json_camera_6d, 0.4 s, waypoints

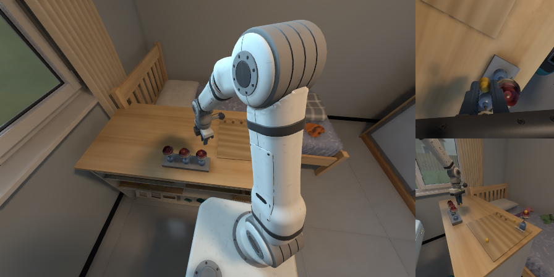R -18 12 734, 1 61 79, 44 71 -55, 17. Base. Camera 757, 0 -61 -79
{"arm": {"position": [-0.018, 0.012, 0.734], "rotation": [0.899, -0.351, 0.263, 0.438, 0.710, -0.551], "gripper": 0.017}, "base": [0.000, 0.000, 0.000]}

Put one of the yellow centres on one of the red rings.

{"arm": {"position": [-0.160, 0.003, 0.694], "rotation": [0.899, -0.347, 0.268, 0.438, 0.710, -0.551], "gripper": 0.000}, "base": [0.000, 0.000, 0.000]}
